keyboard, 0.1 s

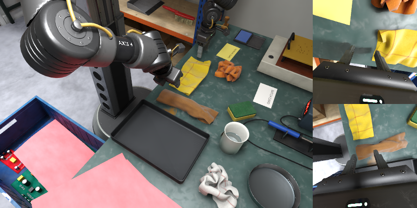R 53 598 570, 26 88 39, 82 0 -57, 51. L 232 706 878, -1 100 0, -57 -1 -82, 60. Base. Camera 741, 0 79 61, 100 0 0

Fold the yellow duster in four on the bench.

L> r5 s1
